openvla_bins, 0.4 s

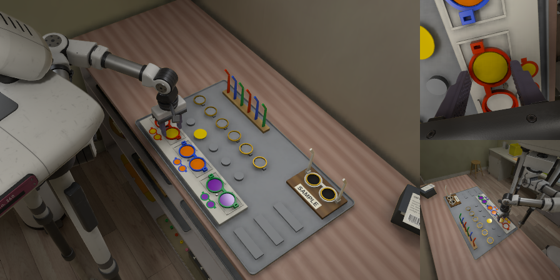R -136 -40 1459, 1 65 76, -83 43 -36, 52. Base. Camera 1134, -1 -65 -76

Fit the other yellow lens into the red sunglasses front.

161 118 119 128 128 128 141 128 128 128
